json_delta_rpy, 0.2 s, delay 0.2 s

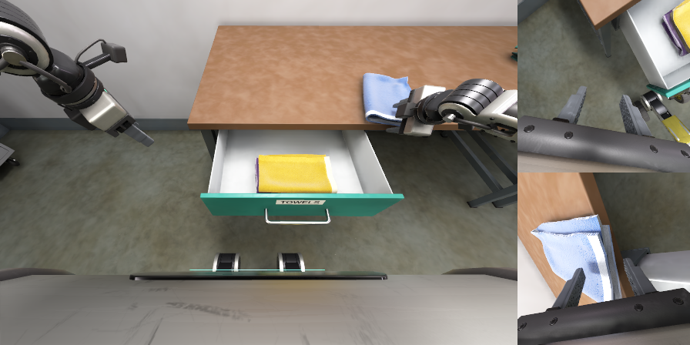R 528 -415 821, 66 -13 -74, -73 15 -67, 62. L 396 273 892, 25 -7 -97, -68 -72 -13, 53. Base. Head 0 58. Camera 109 0 1178, 53 0 -85, 0 -100 0

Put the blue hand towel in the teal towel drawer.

{"right": {"position": {"x": 0.0, "y": 0.1, "z": -5.1}}}
